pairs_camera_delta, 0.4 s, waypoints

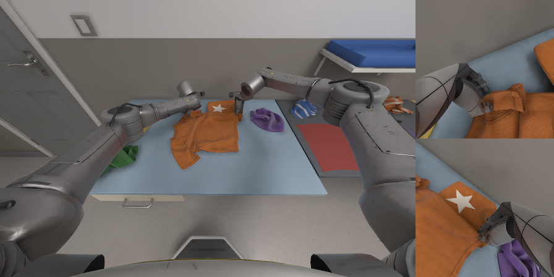R 175 -158 825, 0 72 70, -1 -70 72, 0, tips 18 46 134, 26 55 136, 5 53 135, -11 51 131. L -131 -168 895, 2 70 72, 43 64 -64, 27, tips 15 -29 134, 25 -72 135, 6 -72 135, -11 -73 131. Base. Head 0 48. Camera 1341, 0 -67 -75

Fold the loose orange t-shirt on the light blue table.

R: position x=+0 y=+0 z=+0 thumb thumb_x=+6 thumb_y=+40 thumb_z=-23 index index_x=-8 index_y=-26 index_z=-14 middle middle_x=+0 middle_y=-11 middle_z=-7 ring ring_x=+0 ring_y=+0 ring_z=+0 | L: position x=+0 y=+2 z=+2 grip=+1 thumb thumb_x=+0 thumb_y=+0 thumb_z=+0 index index_x=+0 index_y=+0 index_z=+0 middle middle_x=+0 middle_y=+0 middle_z=+0 ring ring_x=+0 ring_y=-1 ring_z=+0 | base forward=+0 left=+0 turn_left=+0.0
